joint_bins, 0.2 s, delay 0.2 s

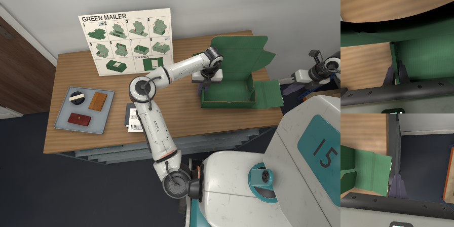R joints 91 50 -80 89 -85 93 -145, 517 -255 20, 4 14 -99, 9 -99 -14, 0. L joints 111 31 -109 91 -71 86 -120, 481 164 16, -5 5 -100, 8 -99 -5, 12. Torso joints 194. Base. Camera 46 234 819, 35 9 -93, 11 -99 -5

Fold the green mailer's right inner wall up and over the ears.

120 134 135 128 141 118 125 8 128 128 128 128 128 128 128 18 128 128 128 128
